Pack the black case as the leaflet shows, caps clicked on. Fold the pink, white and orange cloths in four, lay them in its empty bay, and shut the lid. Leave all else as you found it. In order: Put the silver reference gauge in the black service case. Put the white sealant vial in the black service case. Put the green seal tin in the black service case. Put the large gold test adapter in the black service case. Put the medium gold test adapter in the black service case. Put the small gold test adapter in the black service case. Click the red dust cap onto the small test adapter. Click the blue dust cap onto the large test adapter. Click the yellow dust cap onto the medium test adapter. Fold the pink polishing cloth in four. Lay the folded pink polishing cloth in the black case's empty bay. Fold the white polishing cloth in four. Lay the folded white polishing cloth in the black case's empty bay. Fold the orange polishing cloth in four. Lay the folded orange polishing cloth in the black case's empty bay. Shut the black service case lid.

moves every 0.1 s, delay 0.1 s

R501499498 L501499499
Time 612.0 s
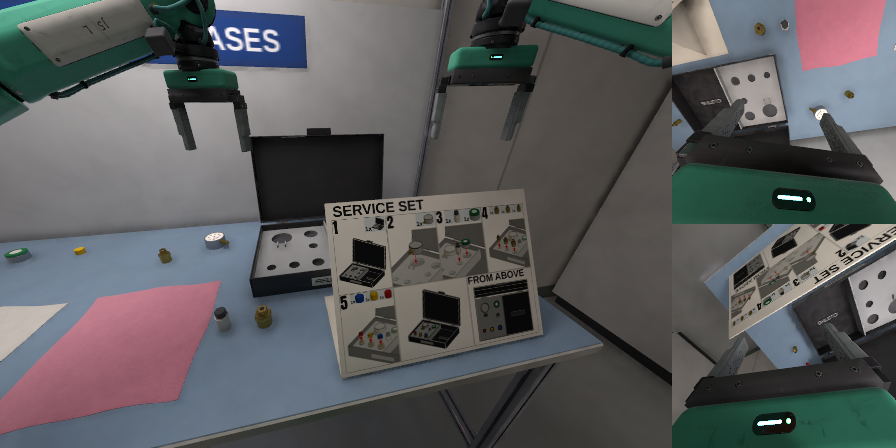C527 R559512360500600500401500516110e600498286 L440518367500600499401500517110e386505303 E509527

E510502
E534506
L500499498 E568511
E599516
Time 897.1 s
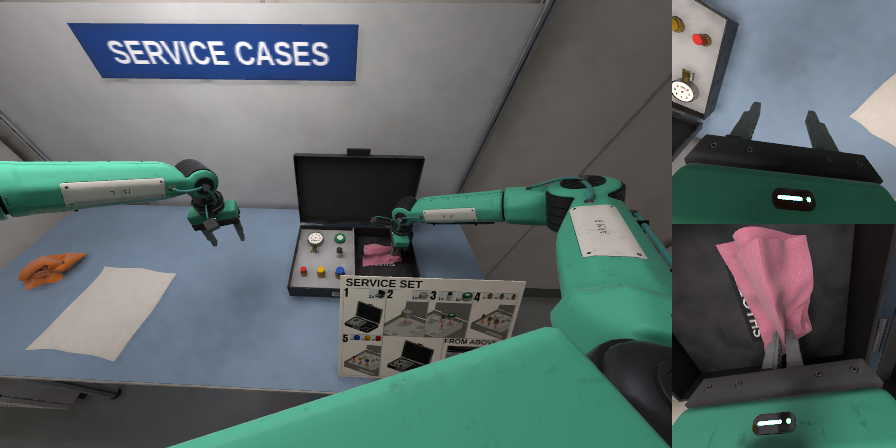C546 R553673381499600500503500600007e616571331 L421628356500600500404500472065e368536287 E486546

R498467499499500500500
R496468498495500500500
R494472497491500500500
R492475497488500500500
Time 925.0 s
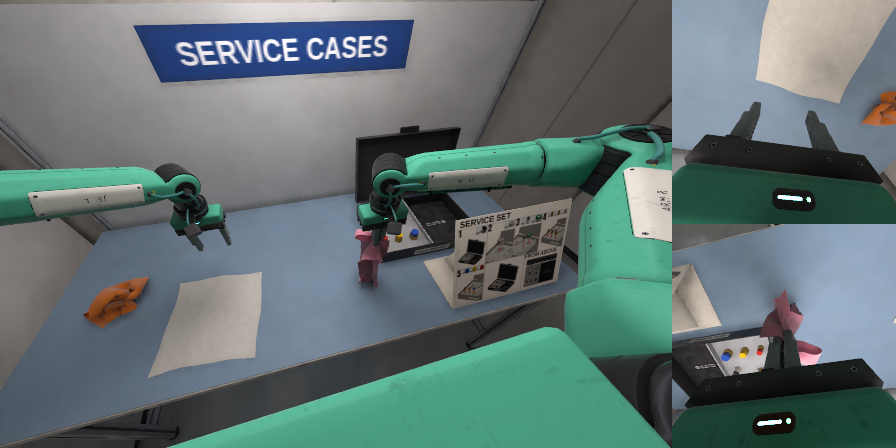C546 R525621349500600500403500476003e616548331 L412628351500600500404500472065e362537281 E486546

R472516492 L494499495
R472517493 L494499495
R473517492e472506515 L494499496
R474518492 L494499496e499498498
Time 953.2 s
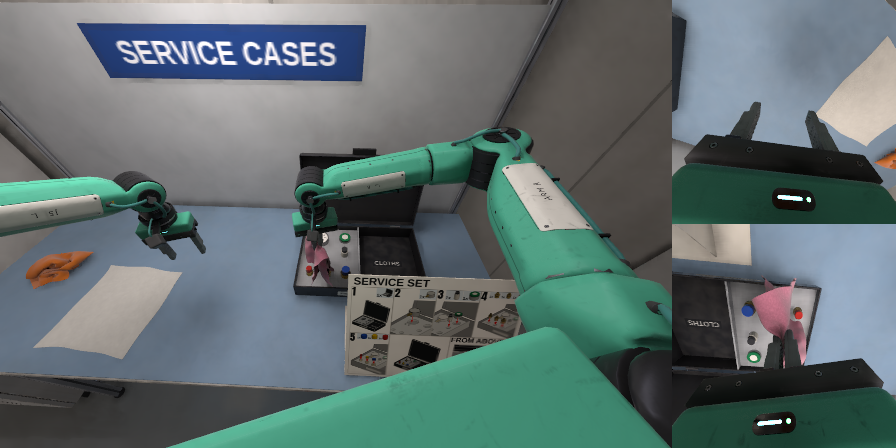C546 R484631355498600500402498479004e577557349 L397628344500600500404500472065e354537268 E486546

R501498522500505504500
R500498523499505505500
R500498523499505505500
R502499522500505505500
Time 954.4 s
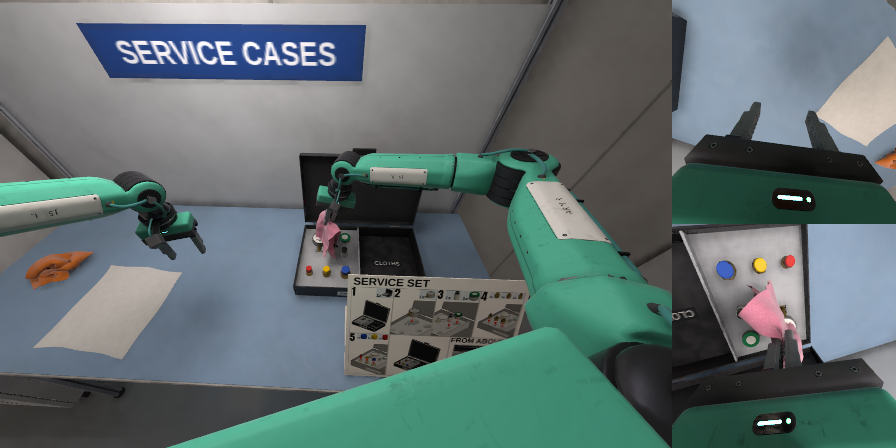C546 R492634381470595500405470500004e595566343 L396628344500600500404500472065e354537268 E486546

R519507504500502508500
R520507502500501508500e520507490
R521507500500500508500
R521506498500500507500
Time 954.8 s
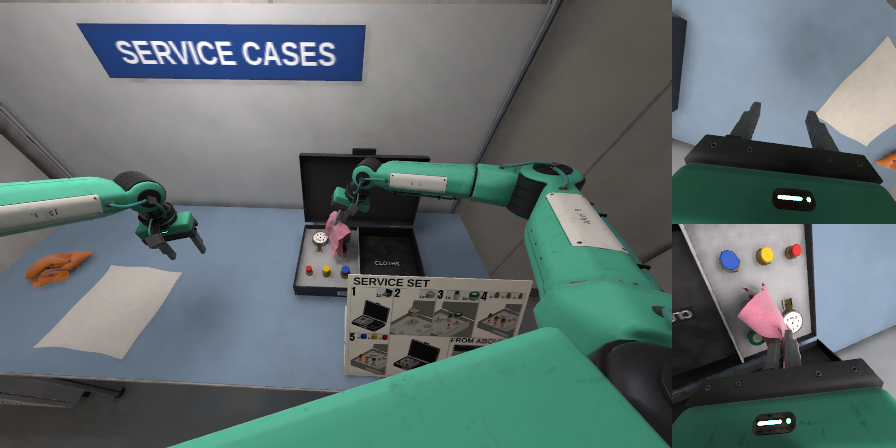C546 R501637383458591501409458503004e606570337 L396627344500600500404500472065e354537268 E486546

R521507498500500507500
R521507498501500507500
R521508498501500506500
R520508498500500505500
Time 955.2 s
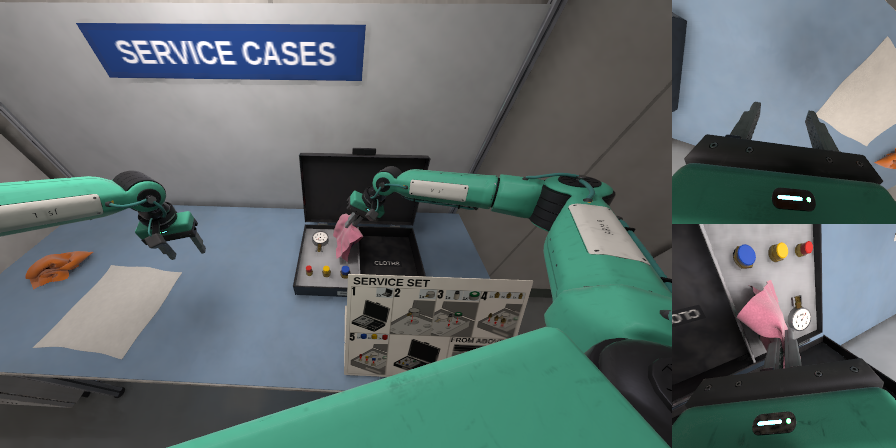C546 R510641383449586502414449502004e615573331 L396627344500600500404500472065e354537268 E486546

R520509498500499504500
R520509498500500503500
R520509498500500503500
R520510498500500503500
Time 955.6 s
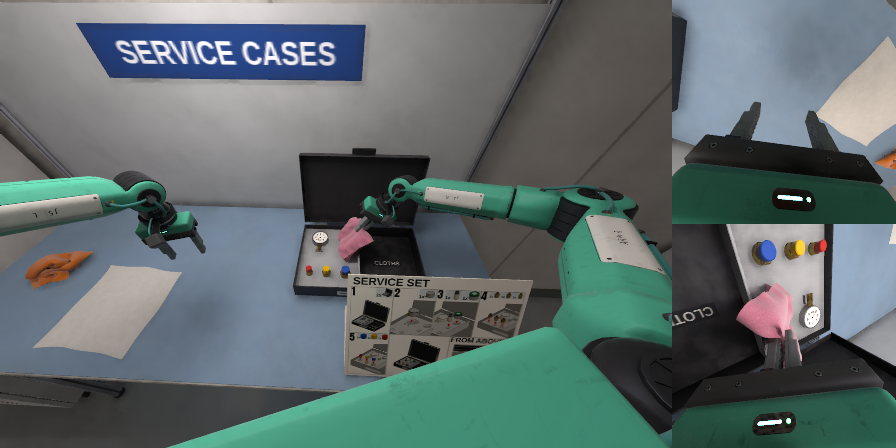C546 R518645383445583502417445502004e620575327 L396627344500600500404500472065e354537268 E486546

R520511498
R520512498500500501500
R519512498
R519514498500500501500
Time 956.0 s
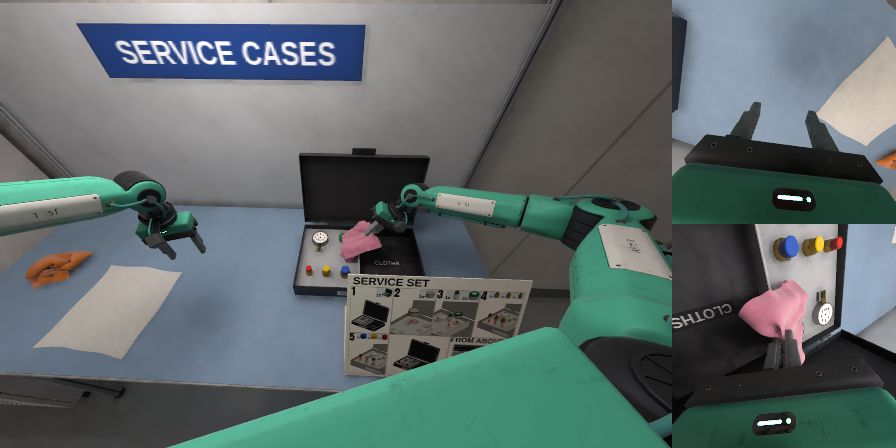C546 R528651382442582502418442502004e626578321 L396627344500600500404500472065e353537268 E486546

R518514499
R516512499
R514510498
R509507498
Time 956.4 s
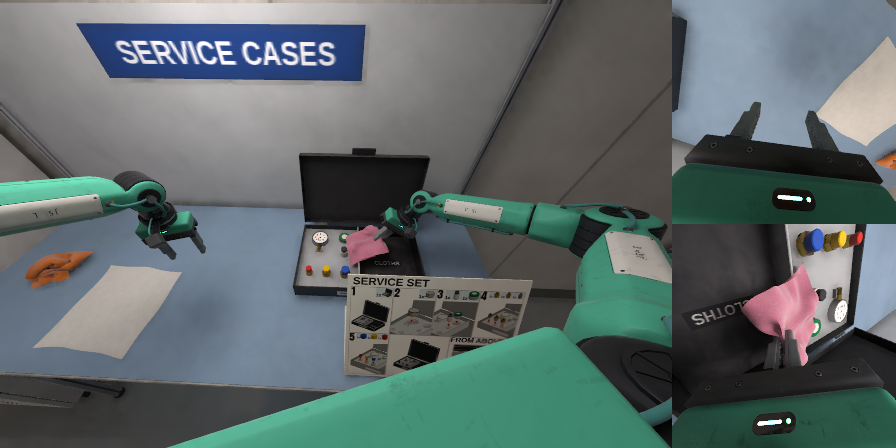C546 R535656382442581502419442502004e628579319 L396627344500600500404500472065e353537268 E486546

R505504499
hold
hold
R500499498
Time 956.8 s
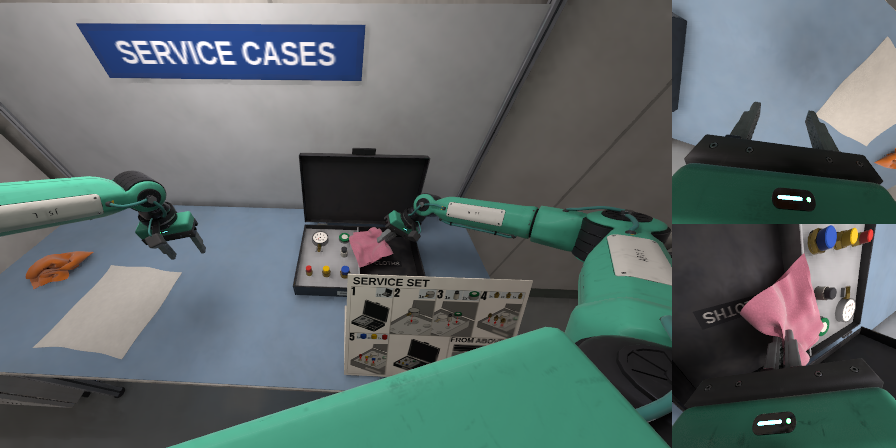C546 R537659382442581502419442502004e629580318 L396627344500600500404500472065e353537268 E486546

hold
R500499499
hold
hold
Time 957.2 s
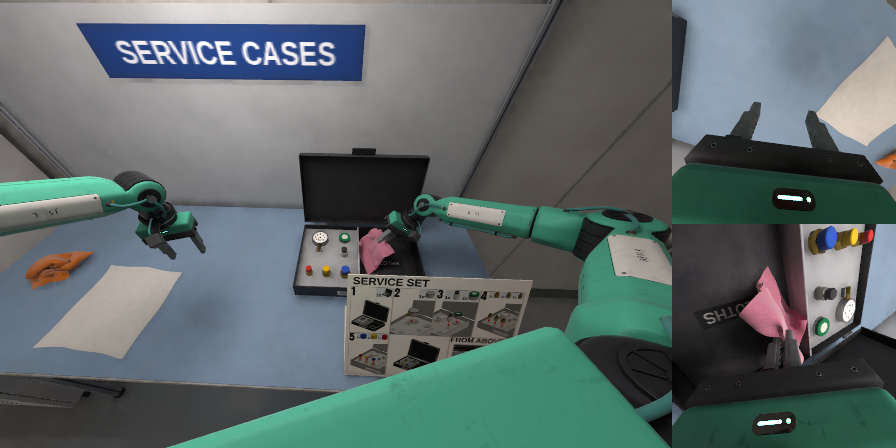C546 R537659382442581502419442502004e629580318 L396627344500600500404500472065e353537268 E486546

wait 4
R502499499e498499502
R504500499e499499501
R507501498e500500500
R510503498
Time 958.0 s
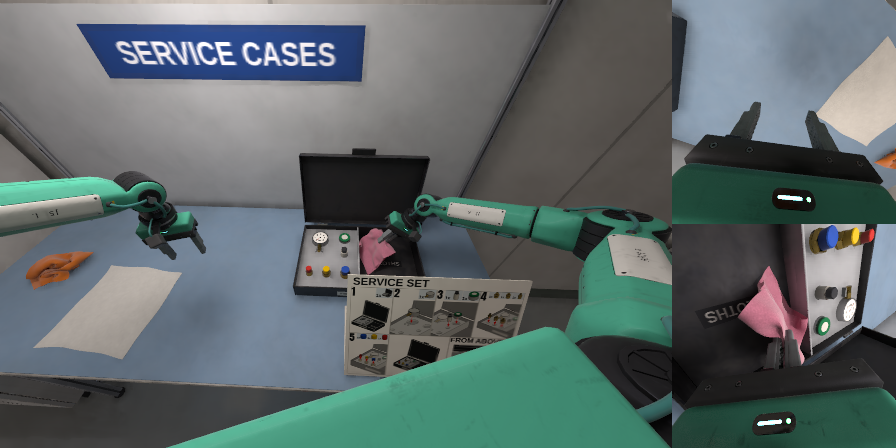C546 R538659382442581502419442502004e629580317 L396628344500600500404500472065e354537268 E486546

R513503498
R514504498
R514506499
R513507499
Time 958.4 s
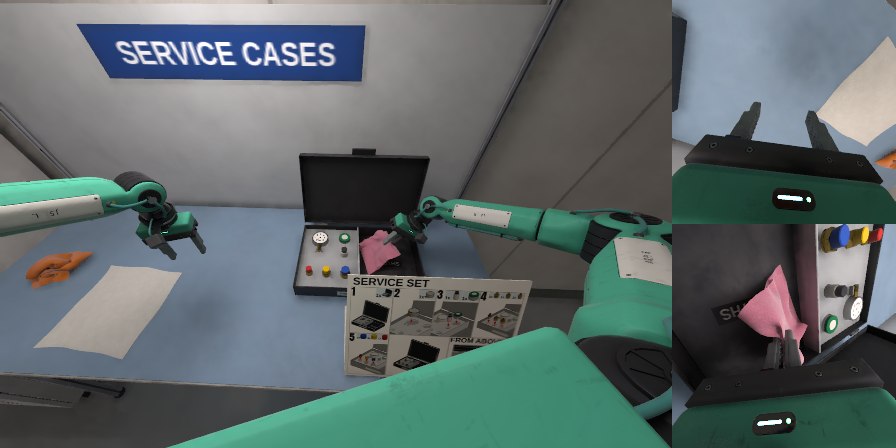C546 R544662382442581502419442502004e632580315 L396628344500600500404500472065e353537269 E486546

R513508498
R513509498
R512510499
R511511499
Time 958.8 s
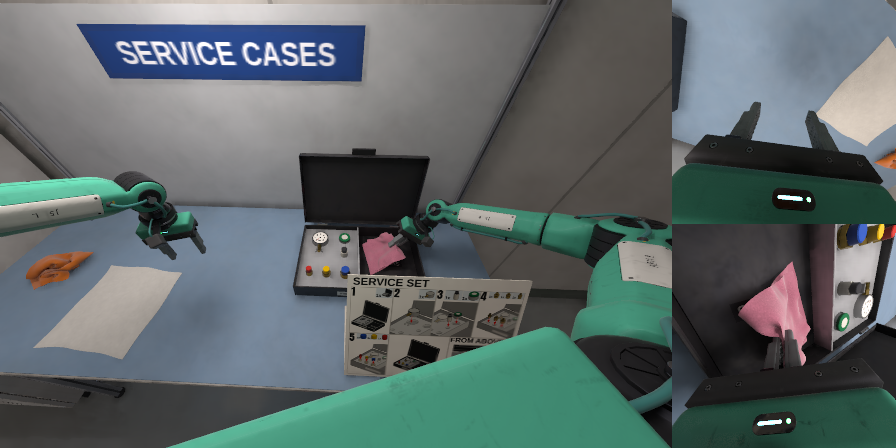C546 R549665382442581502419442502004e633581313 L396628344500600500404500472065e353537268 E486546

R509511498
R508511498
R507511499
R505510499
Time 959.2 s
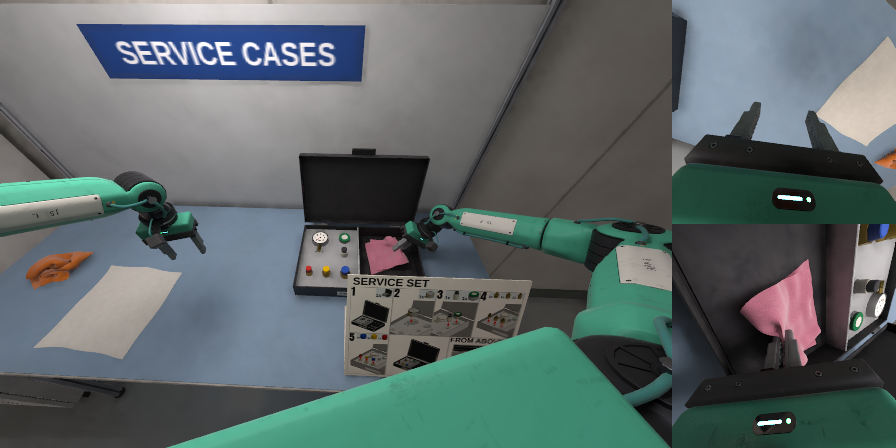C546 R554671382442581502419442502004e633583312 L396628344500600500404500472065e353537269 E486546

R503507499
R501503499
R500501499
hold
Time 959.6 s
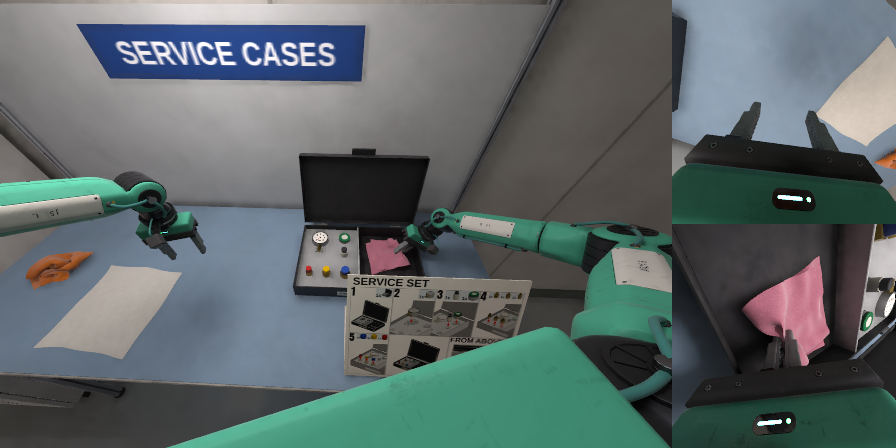C546 R556674382442581502419442502004e632584312 L396628344500600500404500472065e353537269 E486546

hold
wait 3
R499498498
R498498498
hold
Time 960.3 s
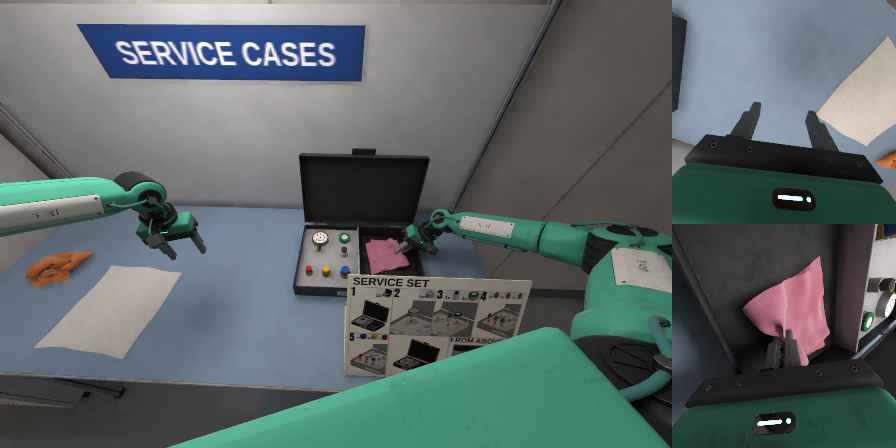C546 R555674382442581502419442502004e632585312 L396628344500600500404500472065e353537269 E486546

hold
hold
R499498499500500500514
R498497499
R497497499
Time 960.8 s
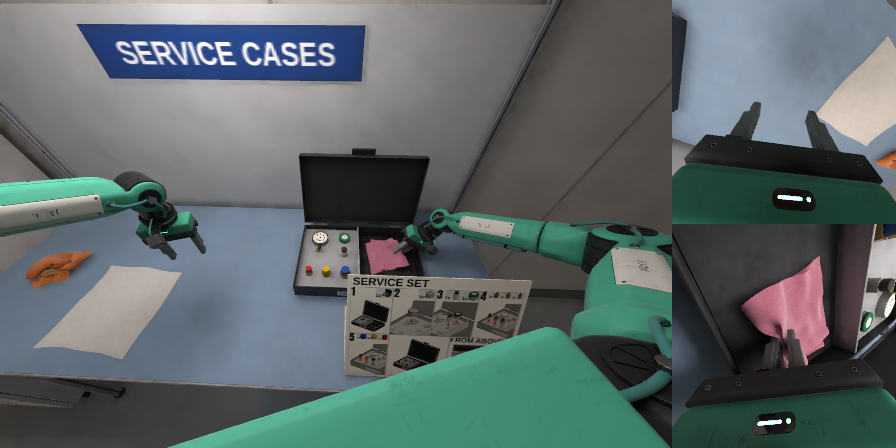C546 R555674382442581502419442502018e632584312 L396628344500600500404500472065e353537269 E486546

R497497499
hold
R499497499
R502494499
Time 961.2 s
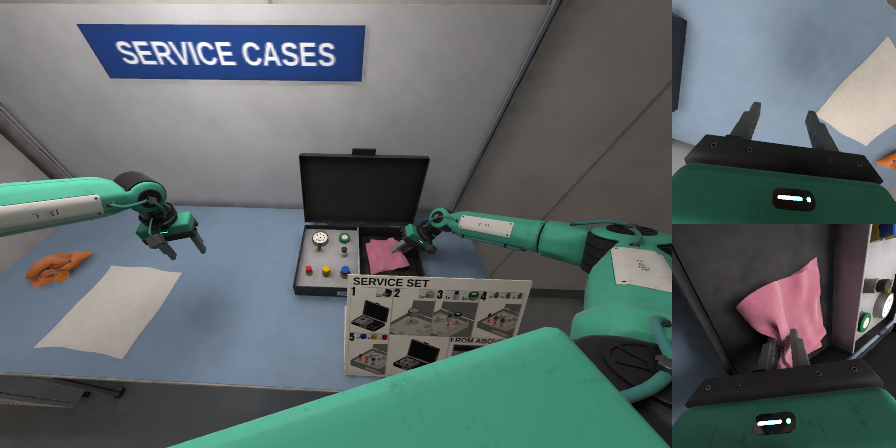C546 R554673382442581502419442502018e632584312 L396628344500600500404500472065e353537269 E486546

R506489499
R509485499
R509482498
R509479498
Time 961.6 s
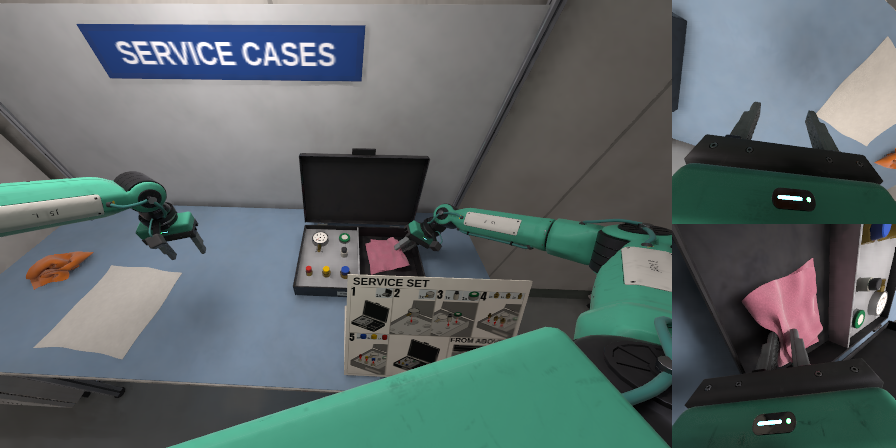C546 R557668381442581502419442502018e635581310 L396628344500600500404500472065e353537269 E486546

R508479499e505488498
R504483499500499499500
R501487498500500497506
R500483498500500494500
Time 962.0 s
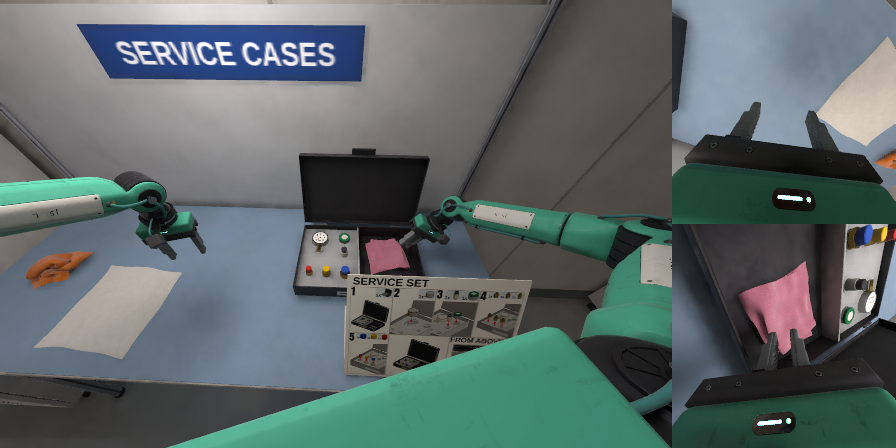C546 R560660381444583502417444502019e637576309 L396628344500600500404500472065e353537269 E486546

R499477497500500491513
R494474496500499488500
R489474496500497487509
R485476497500497486500
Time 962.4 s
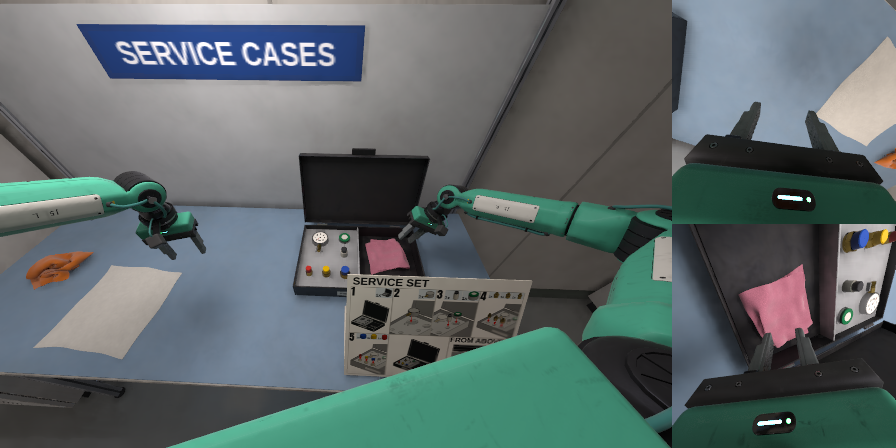C546 R557650380458591501409458500041e637571311 L396628344500600500404500472065e353537269 E486546

R483478497500497486510
R482478497500497486500
R482478497500497487507
R484479497500497488500
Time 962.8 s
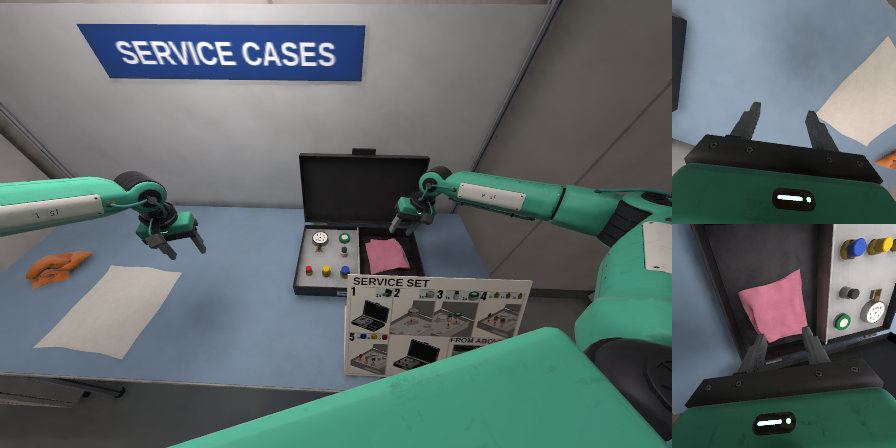C546 R551642379475597500403475497058e633569316 L396628344500600500404500472065e354537269 E486546

R486482496500497489500
R490488497500498492500
R494492498500498496500
R498496498500499498500
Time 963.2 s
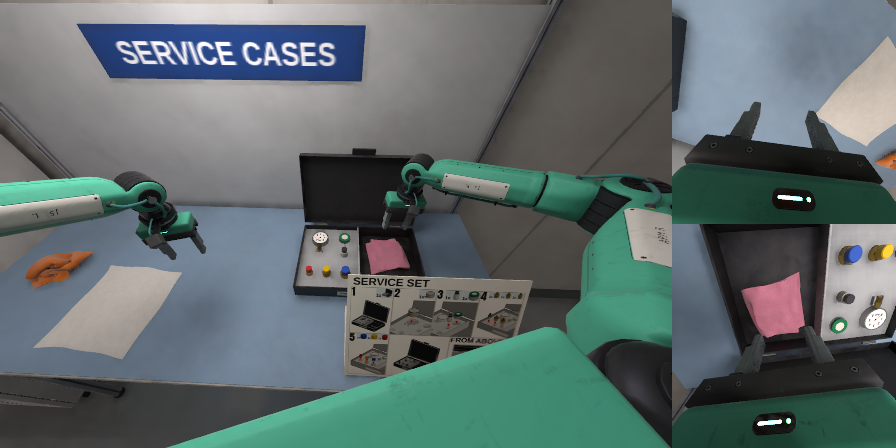C546 R546635379490599499401490493058e626566324 L396628344500600500404500472065e354537268 E486546

hold
hold
hold
B500501500
B500505499
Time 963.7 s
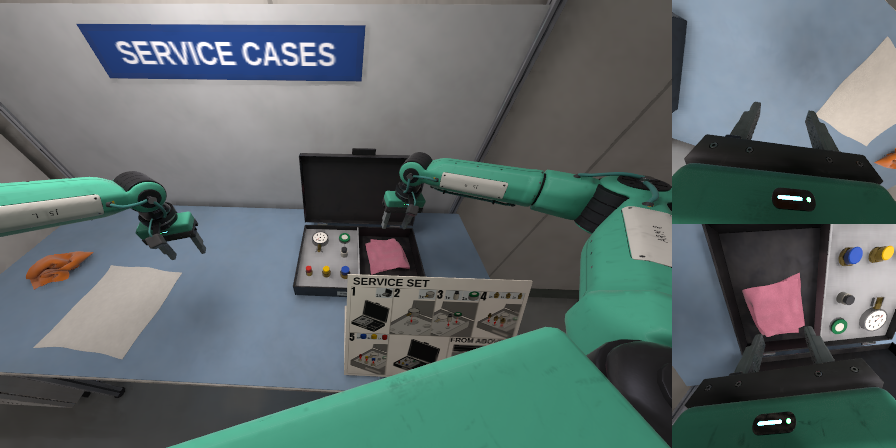C546 R545635378490600499401490492058e625566324 L396628344500600500404500472065e353537268 E486546

B500511497
B500518496
B499524495
B499529494
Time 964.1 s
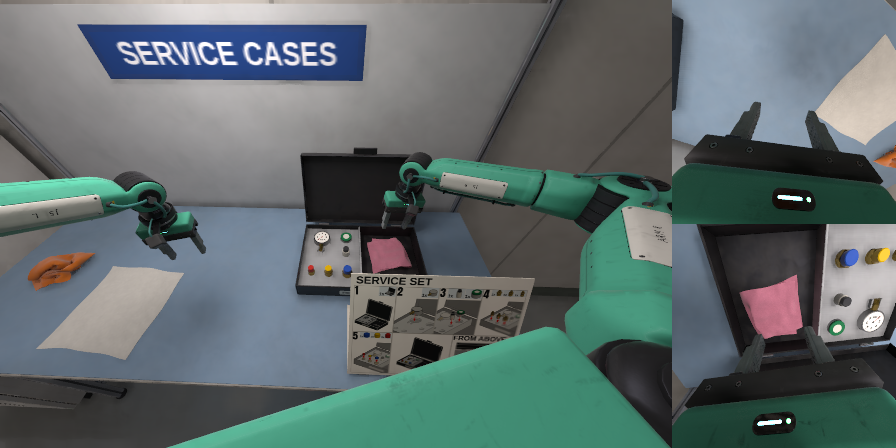C546 R545635378490600499401490492058e624566324 L396627344500600500404500472065e352537268 E486546

B499534493
B500540491
B500545490
B499549489
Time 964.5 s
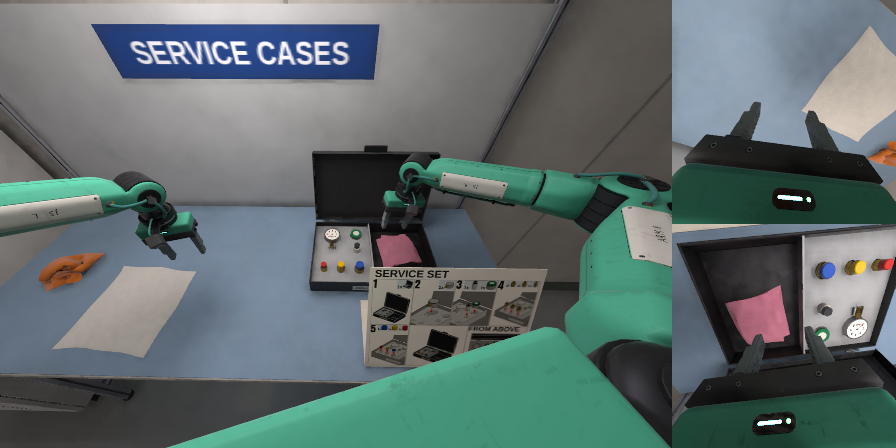C546 R545635379490600499401490492058e622566323 L396627344500600500404500472065e350537268 E486546

B499554489
B499558488
B499561487
B499564486
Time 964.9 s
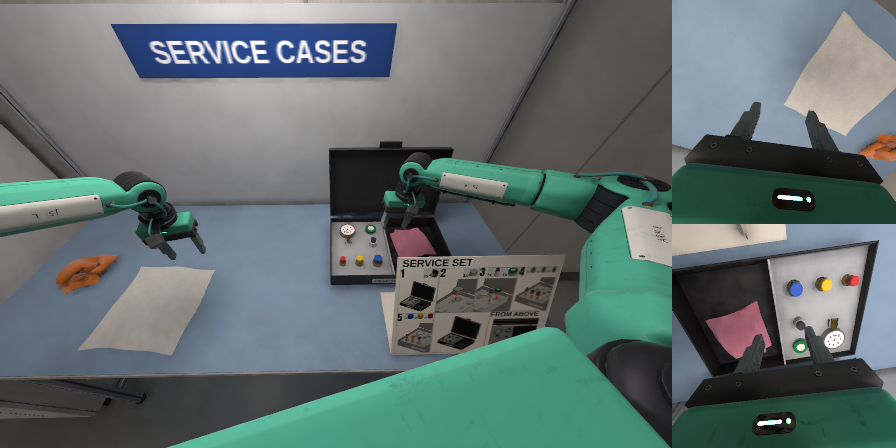C546 R545635378490600499401490492058e622566323 L396628344500600500404500472065e350537268 E486546

B500566486
B500568485
B499571485
B499572485
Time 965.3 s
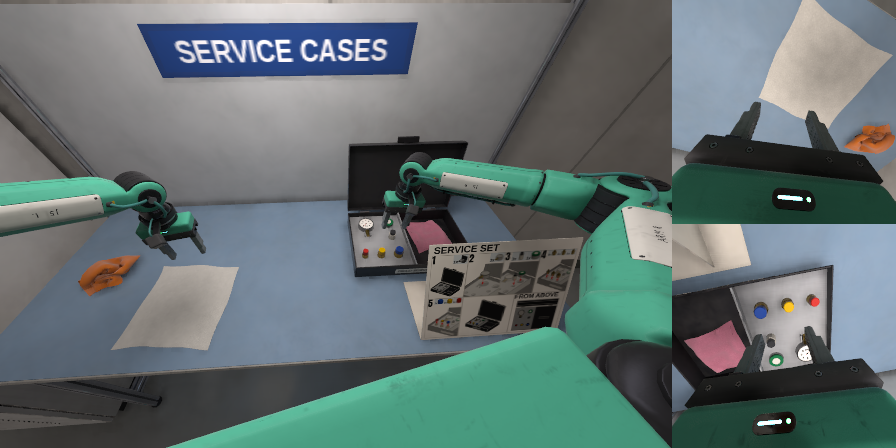C546 R545635378490600499401490492058e622566322 L396628344500600500404500472065e350537268 E486546

B499573484
B499573484
B500572484
B500571485
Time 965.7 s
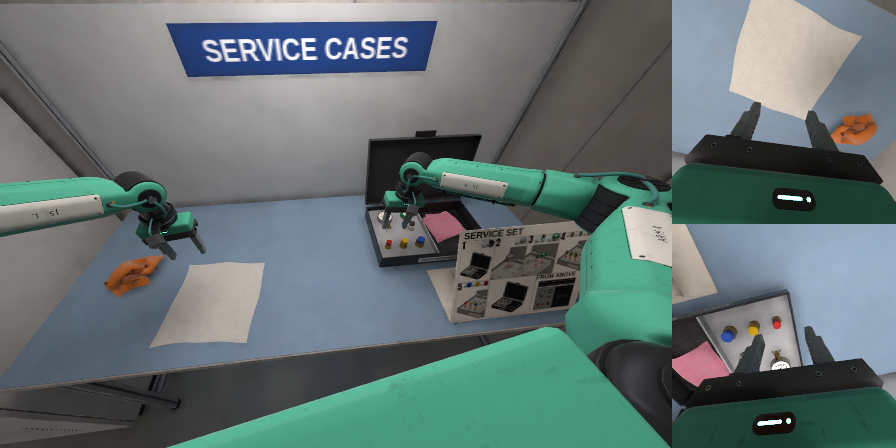C546 R545635379490600499401490492058e622566323 L396628344500600500404500472065e350537269 E486546

B499570485
B499568485
B499566486
B499564487
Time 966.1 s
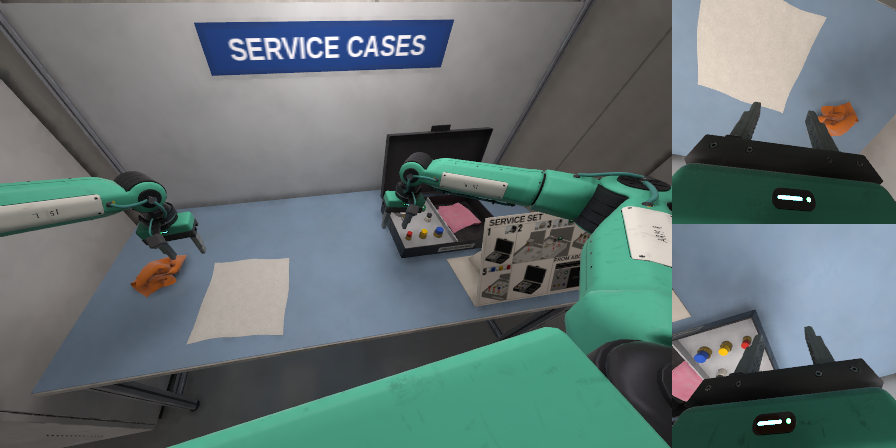C546 R545635378490600499401490492058e626566324 L396628344500600500404500472065e354537269 E486546

B499560487
B500556488
B500552489
B499548490
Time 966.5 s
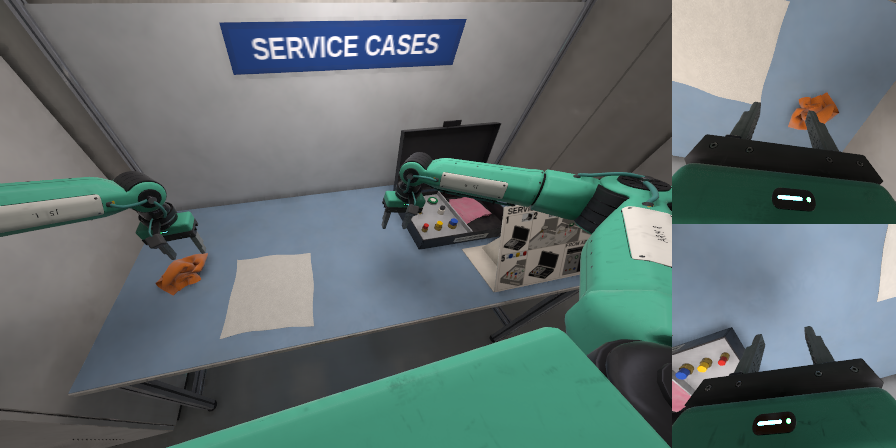C546 R546635379491600499401490492058e624566323 L397628344500600500404500472065e352537269 E486546

B499543490
B500538491
B500533493
B499527495
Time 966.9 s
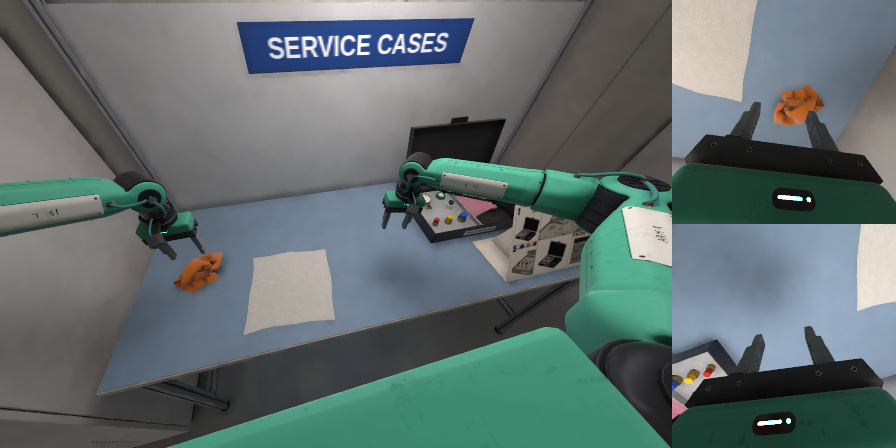C546 R546635379491600499401491492058e624566324 L397628344500600500404500472065e353537269 E486546

B499521495
B500516496
B500510498
hold
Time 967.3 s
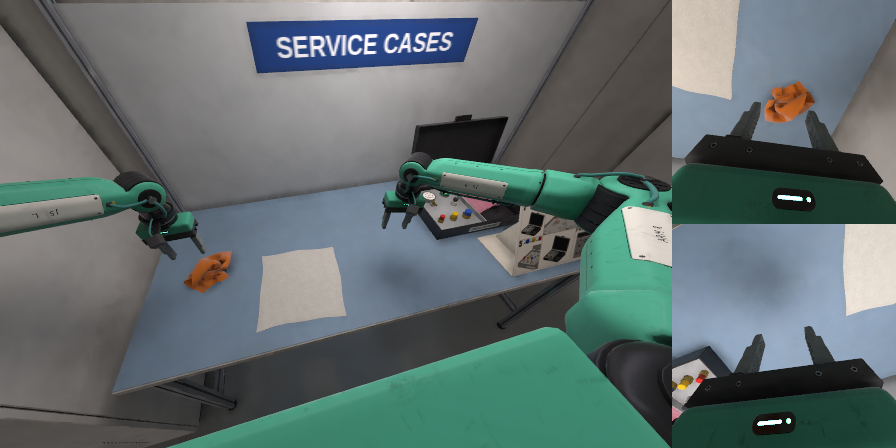C546 R546635379491600499401490492058e626566324 L397628344500600500404500472065e354537269 E486546

hold
hold
R499500498500502500500 L503500499500498500500
R495501496500504500503 L504503499500496500500
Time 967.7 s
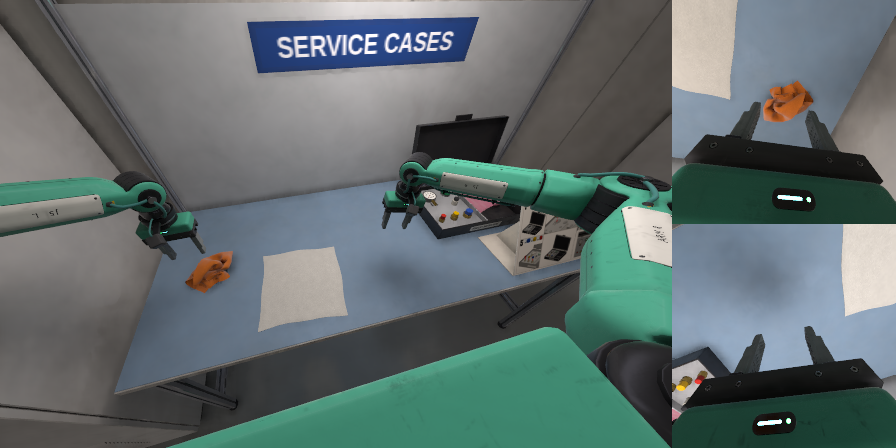C546 R545635378490600499401490492058e625566324 L396628344500600500404500472065e353537268 E486546

R490504494500508499500 L507506498500492500500
R487507493500512499500 L511509498500488500500
R484508492499515499500 L515511499500485500500
R483509491499516499500 L517512499500483500500
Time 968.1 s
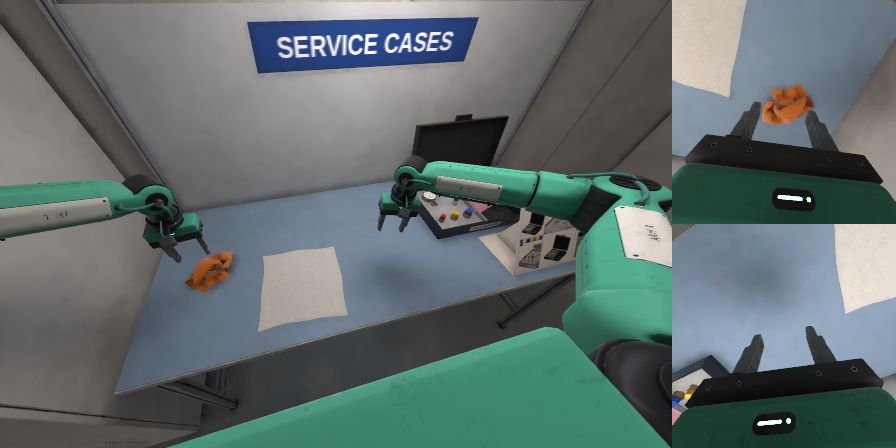C546 R541638376491600500401491507061e622568327 L401631344500600500409500458065e356538272 E486546

R481509490500517499500 L517513499501483500500e506510512
R481509489500518499503 L516513499501483500500e506511512
R481509489500517499500 L517513499500483499500e509506514
R482510490500517499500 L517513499500483499500e510506515
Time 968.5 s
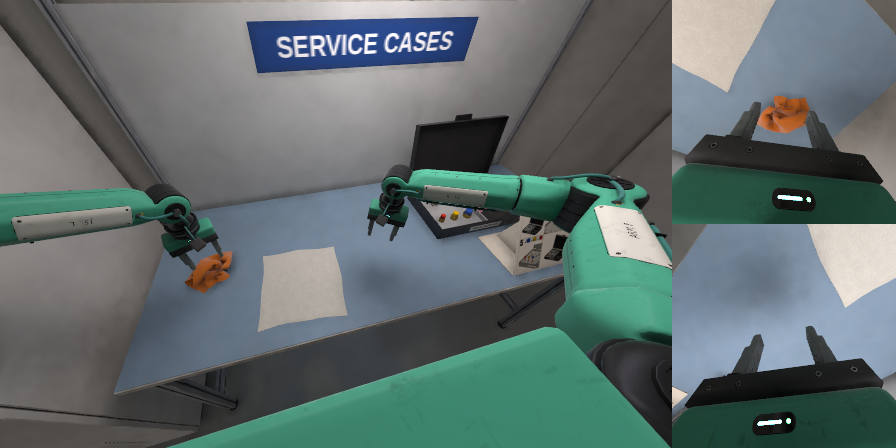C546 R534642373493600501405493530064e619570329 L407636344500600500421500438065e357540276 E486546

R482510490499517499500 L517513499500483500500e510505514
R481509490499517499500 L518512499501483500503e511507515
R481510490499518499500 L517513499501482500500e510506513
R481510490500517499503 L517513499500482500500
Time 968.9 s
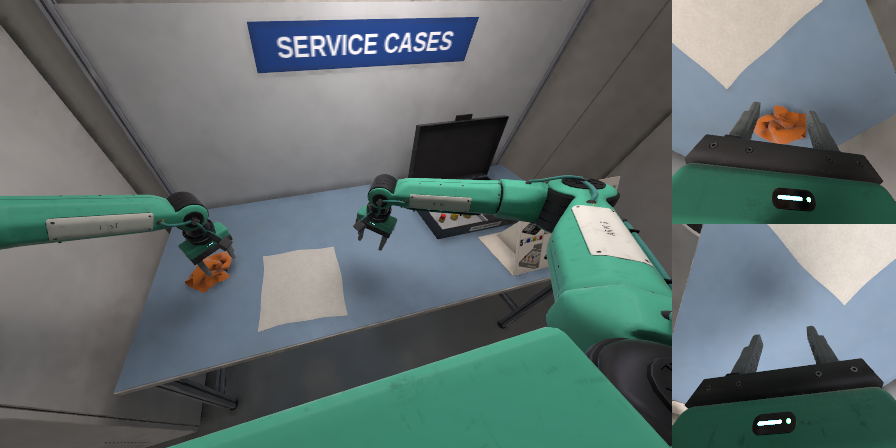C546 R524647368495600501418496557064e611574334 L416643344500600500443500418068e363543283 E486546

R482510490500517499500 L517513499500483500500
R482509490500517499500 L517512499500483500500
R482509490500517499500 L517513498500483500500
R481509489499518499500 L517513499501483499500
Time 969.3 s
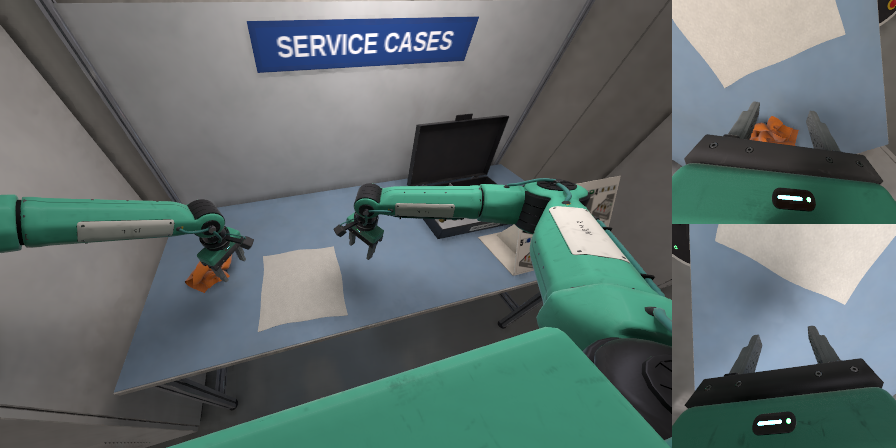C546 R516651364498600501436497577067e604578337 L423649344499600500467499406068e368545289 E486546

R481509490499517499500e480507508 L517513500501483499500
R482510490500517499503 L516513499500483500500
R482514491500517499500 L517516499500483500500
R482518491500517500500 L517520500501483500500
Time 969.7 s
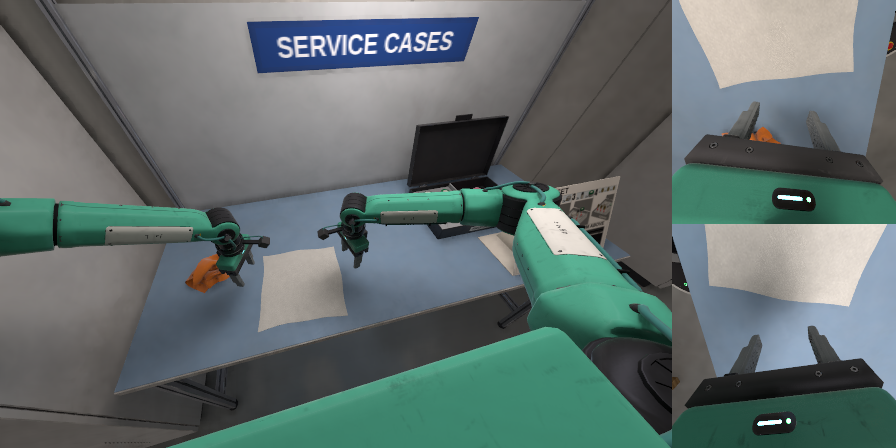C546 R508657360500600500458499591070e596582340 L431656345500600500493500400068e373550294 E486546

R481525492500515500500 L518527502501485500500e514525513
R482532493500513500500e486512502 L518533503500487500500e514535512
R487533496500509500500e482520499 L513534502500491500500e512533509
R493530498500505500500e488521496 L507530501501495500500e509525507
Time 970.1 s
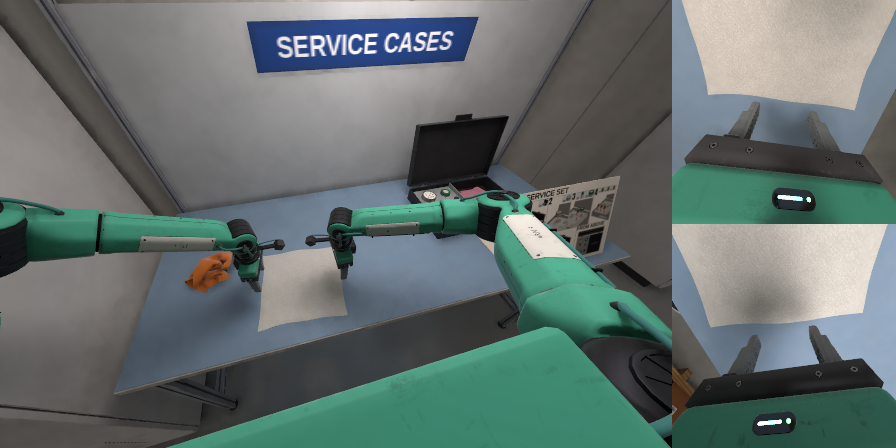C546 R500669357500600500479500598070e588590340 L438669346500600499515500401068e378562299 E486546

R497522497 L503521499e506517503
R500512498 L501512498e504509502
R500505499 L500505499500500500500
hold
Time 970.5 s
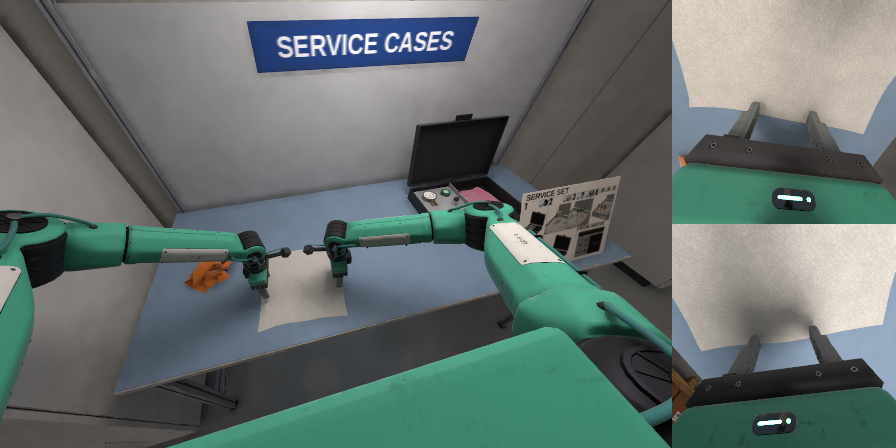C546 R499678357500600500482500598070e586594339 L439677346500600500518500402068e380566300 E486546

hold
hold
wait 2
L498499498
hold
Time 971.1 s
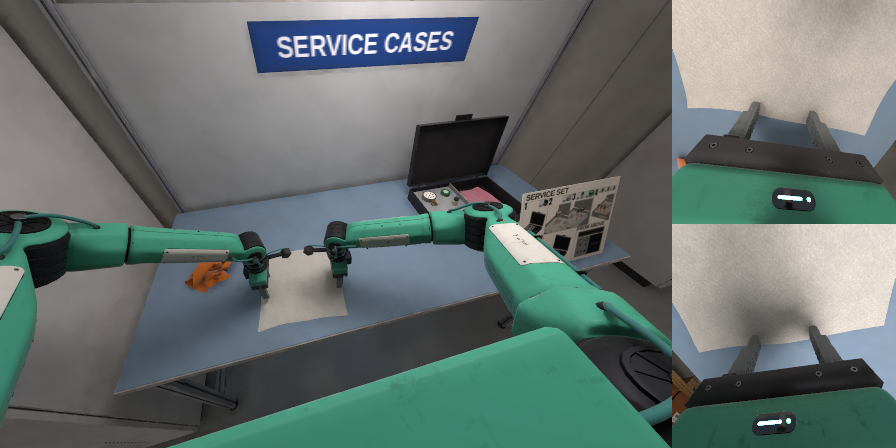C546 R499678357500600500482500598070e586594339 L439678346500600500518500402068e380566300 E486546

hold
hold
hold
R500501499 L500501499
L500503499
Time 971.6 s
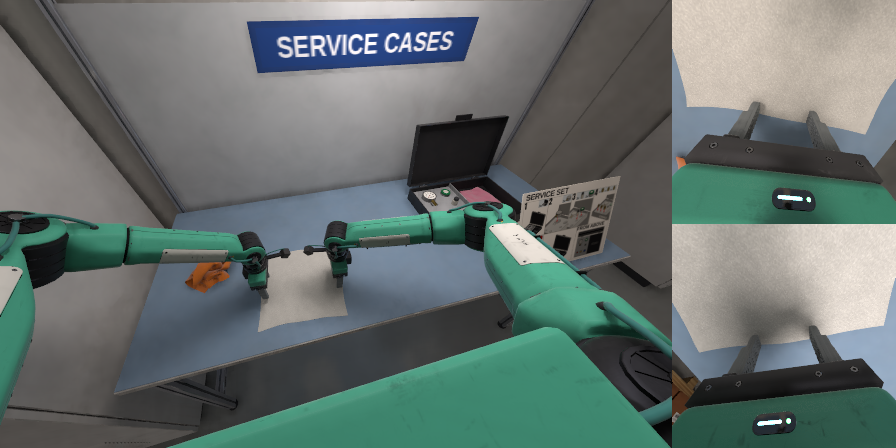C546 R499678357500600500482500598070e586594339 L439678346500600500518500402068e380566300 E486546

R500501498 L500503499
L500502499
R500501499 L500502499
L500503499
